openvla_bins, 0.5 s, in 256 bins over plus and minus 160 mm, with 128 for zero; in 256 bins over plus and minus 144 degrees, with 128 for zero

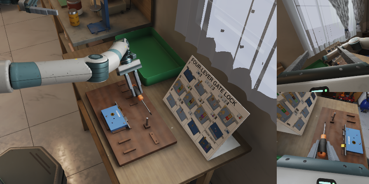R -7 3 1443, 32 93 20, -87 37 -33, 33. L -356 -405 1234, 99 15 -5, -15 79 -59, 128. Base. Camera 1125, 0 -69 -72

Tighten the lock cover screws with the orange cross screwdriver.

74 116 67 144 110 128 0 128 128 128 128 128 128 255 128 128 128
